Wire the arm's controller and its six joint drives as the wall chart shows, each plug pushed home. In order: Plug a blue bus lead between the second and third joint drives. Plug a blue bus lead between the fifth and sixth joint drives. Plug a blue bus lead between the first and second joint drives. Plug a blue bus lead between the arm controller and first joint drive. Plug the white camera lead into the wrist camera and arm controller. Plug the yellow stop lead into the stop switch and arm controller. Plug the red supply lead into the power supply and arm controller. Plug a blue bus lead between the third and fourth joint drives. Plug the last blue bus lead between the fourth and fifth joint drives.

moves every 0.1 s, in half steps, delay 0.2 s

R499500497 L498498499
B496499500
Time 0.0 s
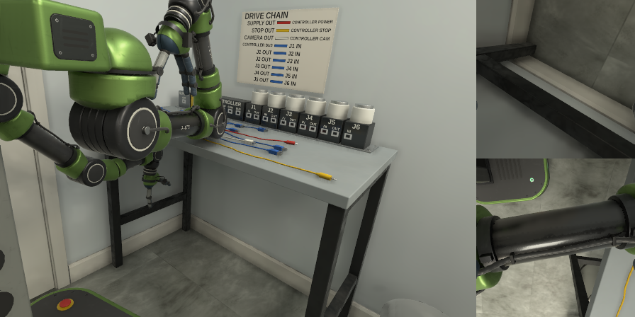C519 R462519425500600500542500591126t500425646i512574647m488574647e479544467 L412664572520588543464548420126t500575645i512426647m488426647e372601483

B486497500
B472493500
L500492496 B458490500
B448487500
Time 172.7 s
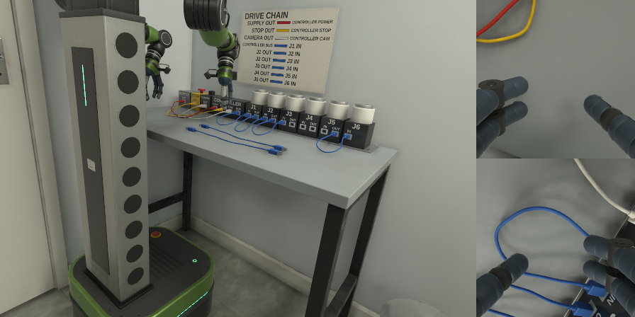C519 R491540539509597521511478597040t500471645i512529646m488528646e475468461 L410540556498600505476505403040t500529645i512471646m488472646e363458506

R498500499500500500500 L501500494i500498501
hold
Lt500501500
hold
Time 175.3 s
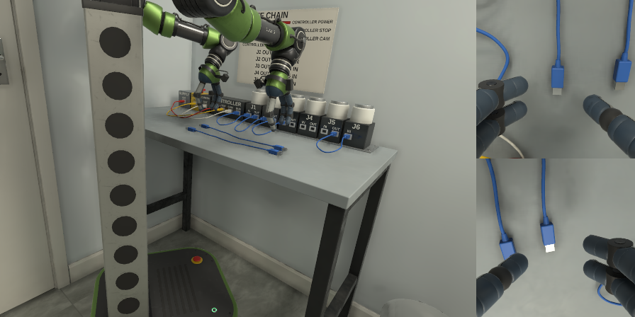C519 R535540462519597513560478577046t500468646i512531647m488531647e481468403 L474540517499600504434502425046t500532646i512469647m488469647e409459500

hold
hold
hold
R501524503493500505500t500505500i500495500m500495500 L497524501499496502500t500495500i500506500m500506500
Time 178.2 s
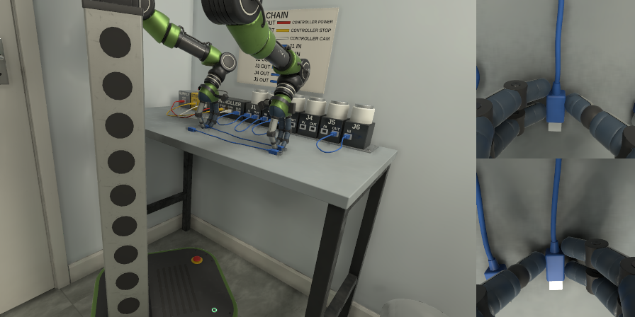C519 R536557464505600497560500580012t500484645i512513646m488513647e494468418 L473557517496600503439500420012t500516645i512487646m488486647e416461501

Rt500514494m500487494 Lt500485494i500510496m500513495
Rm500487495 Lt500486494m500512495
R498498499500500500500 L498496499i500510496
R496472498508498493500 L502470496
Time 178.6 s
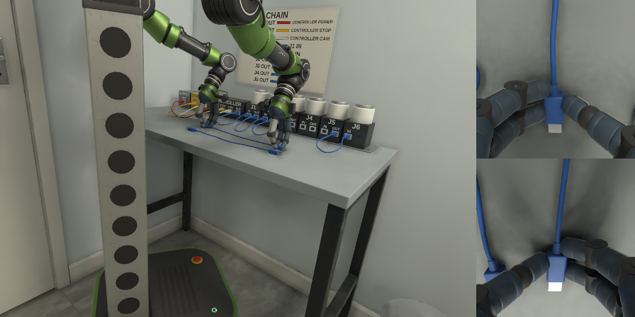C519 R536557464505600497560499580009t500487644i512512645m488513646e494468418 L473557517496600503439500420008t500513644i512488646m488486646e416461501

R498440499517496486500 L510442494500504500500t500488495i500508497m500510496
R513420500520486484500t500509497i500494498m500491497 L534422491502522496500t500490496i500507498m500509497
R532420499518476483500t500510497i500493498 L559422488504540493500
R550434500512468486500t500511496i500492497m500489496 L578432490506554485500t500489495i500508497m500510496
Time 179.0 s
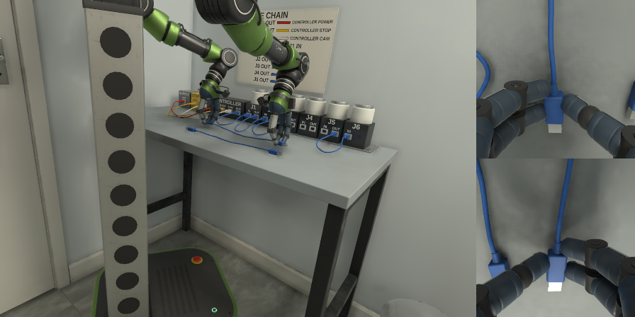C519 R537550464510599504558491581009t500487644i512512646m488513647e489468412 L476550516496600503437500422009t500513644i512488646m488486646e414461502

R557446499504464488500t500513494i500491496m500488495 L587446490507558479500t500487495i500510496m500511496
R563458502499462493500t500514494i500490496m500487495 L588456493509560475500t500490496i500507497m500509496
R563466502493462496500t500512496i500491497m500488496 L589464491509562475500
R563478502487462502500t500509497i500493498m500490497 L592478490507562479500
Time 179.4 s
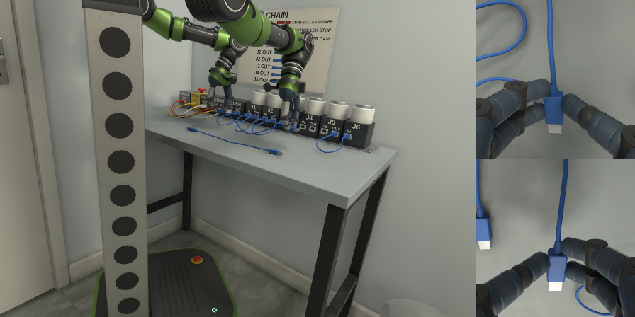C519 R546540464515598512540483590008t500487644i512513646m488513647e487468410 L489540515509599507416511447009t500512644i512487646m488486647e416463510

R564490500483460507500t500510496m500490496 L592492490509564484500m500509497
R567500502481458515500t500512495i500491497m500488495 L594502489508564489500
R569506503479458518500t500514494i500489496m500486494 L596506490511566492500
R570506501483458516500 L598508491511566497500
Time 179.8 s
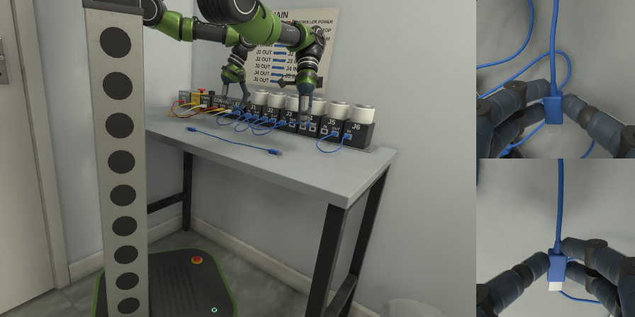C519 R557538464509599507518492598009t500487645i512513646m488514647e495468418 L506537514522597506404523482009t500512644i512487646m488486647e425465514

R568508500489458508500t500513495i500490496m500487495 L598508491511566501500
R564508498495458504500t500514493i500489495m500486494 L598508491511566506500
R562508499499460502500 L596506490509566509500
R562506499500460500500 L594508489508564515500
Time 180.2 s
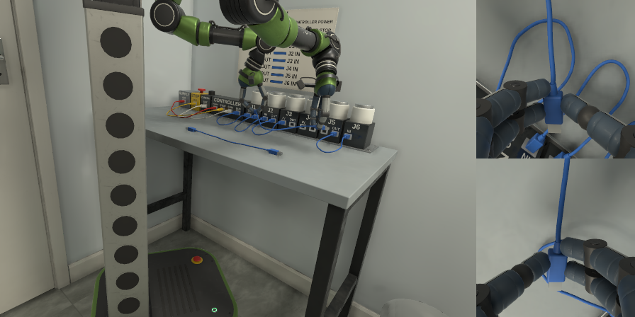C519 R569539465501600500493500600008t500487645i512512646m488513647e504466425 L523539512524597502405523521009t500512644i512487646m488486647e441468514

R562506499500462500500t500514494 L593512491507562522500
R561508501500462500500 L594520494506562519500
R558508502500464500500 L592528497504560514500t500489496i500509497m500511496
R543506500500474500500t500509496i500493497m500490496 L571540504502544505500t500488495i500510496m500512496
